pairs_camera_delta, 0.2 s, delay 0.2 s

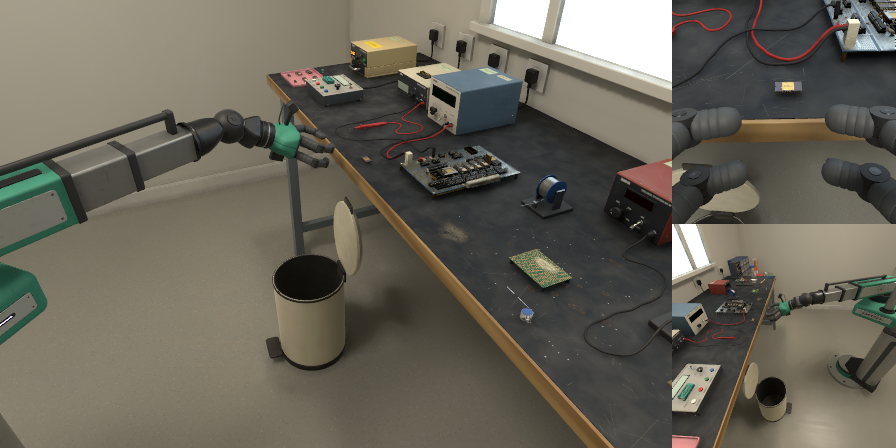R -21 -181 1158, 86 12 50, 38 52 -77, 45, tips 18 -31 130, 18 31 131, -18 31 131, -18 -31 131. Camera 1429, -3 -82 -57

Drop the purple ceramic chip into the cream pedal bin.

position x=+10 y=-2 z=+4 thumb thumb_x=+0 thumb_y=+0 thumb_z=+0 index index_x=+0 index_y=+0 index_z=+0 middle middle_x=+0 middle_y=+0 middle_z=+0 ring ring_x=+0 ring_y=+0 ring_z=+0
